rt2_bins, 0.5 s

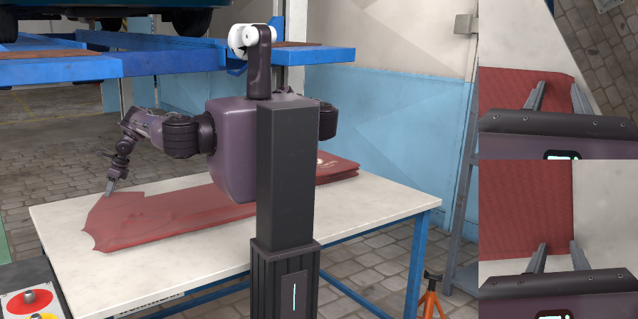R 636 -165 16, 0 0 -100, 99 13 0, 39. L 691 355 17, 16 35 -92, 91 -41 0, 44. Base. Camera -1063 557 681, 87 -39 -30, -41 -91 0

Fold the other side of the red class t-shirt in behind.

0 128 128 125 128 128 128 165 128 129 126 129 128 128 156 128 128 128
